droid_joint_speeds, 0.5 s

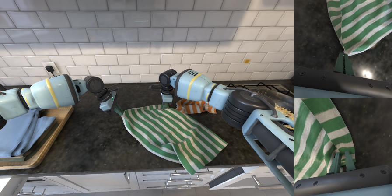R joints 97 12 -90 55 84 -83 -50, 602 -105 924, 0 0 -100, 100 6 0, 14. L joints 101 40 -96 88 105 -62 -47, 529 143 957, 1 -43 -90, -100 0 -1, 2. Torso joints 482. Base. Head 0 42. Camera 142 0 1411, 74 0 -67, 0 -100 0

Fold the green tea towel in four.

[0.00, -0.03, 0.01, -0.07, 0.00, 0.01, -0.04, 0.93, 0.00, 0.00, 0.00, 0.00, 0.00, 0.00, 0.00, 1.00, 0.000, 0.000, 0.000, 0.000, 0.00, 0.00]
